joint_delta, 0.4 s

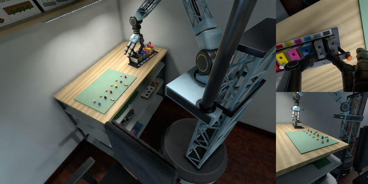R joints 23 45 30 95 -23 47 -68, 773 -11 927, 0 7 -100, 11 99 7, 24, tips 0 -25 175, 30 111 168, 0 22 177, -30 113 166. Torso joints 516. Base. Camera -237 684 1606, 60 -38 -70, -61 -79 -9

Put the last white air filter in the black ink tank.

R487480515514500512491501t500499500i500512490m500501500r500511492
